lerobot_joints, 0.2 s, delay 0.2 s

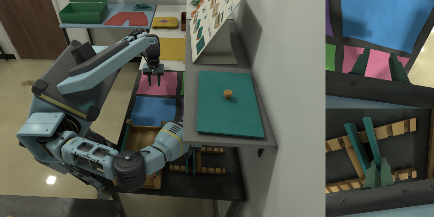R joints 130 24 -102 85 97 -82 -32, 571 -109 42, -1 0 -100, -100 -5 1, 7. L joints 124 70 -73 137 -77 102 -19, 357 288 131, 0 0 -100, -100 -4 0, 40. Torso joints 308. Base. Camera 563 -700 910, -12 71 -70, 99 14 -3
{"right_j1.pos": 130.3, "right_j2.pos": 23.5, "right_j3.pos": -102.1, "right_j4.pos": 85.0, "right_j5.pos": 97.3, "right_j6.pos": -81.7, "right_j7.pos": -32.5, "right_grip.pos": 6, "left_j1.pos": 123.7, "left_j2.pos": 70.4, "left_j3.pos": -72.8, "left_j4.pos": 137.5, "left_j5.pos": -77.1, "left_j6.pos": 101.6, "left_j7.pos": -19.3, "left_grip.pos": 36, "t1.pos": 307.6, "forward.pos": 0.0, "left.pos": 0.0, "turn_left.pos": 0.0}

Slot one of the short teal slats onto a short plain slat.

{"right_j1.pos": 131.2, "right_j2.pos": 25.5, "right_j3.pos": -100.4, "right_j4.pos": 89.3, "right_j5.pos": 96.9, "right_j6.pos": -83.2, "right_j7.pos": -30.0, "right_grip.pos": 0, "left_j1.pos": 122.7, "left_j2.pos": 70.6, "left_j3.pos": -73.5, "left_j4.pos": 137.7, "left_j5.pos": -78.2, "left_j6.pos": 100.8, "left_j7.pos": -19.5, "left_grip.pos": 36, "t1.pos": 314.9, "forward.pos": 0.0, "left.pos": 0.0, "turn_left.pos": 0.0}
